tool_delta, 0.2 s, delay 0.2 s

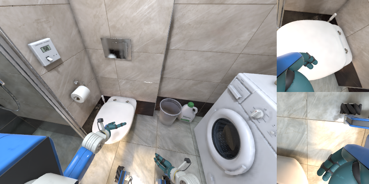R 119 739 178, -65 16 74, 8 99 -15, 29, tips 15 25 124, 21 69 125, 4 69 125. L -119 590 333, 75 30 58, 59 -70 -40, 96, tips 15 33 110, 21 -124 111, 4 -125 112. Base. Head 10 43. Camera 1218, 0 68 73, 100 0 0

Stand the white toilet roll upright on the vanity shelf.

R500500500500500500501t500499500m500500500 L558434442508530481500t500487508i500509506m500507504 E501500
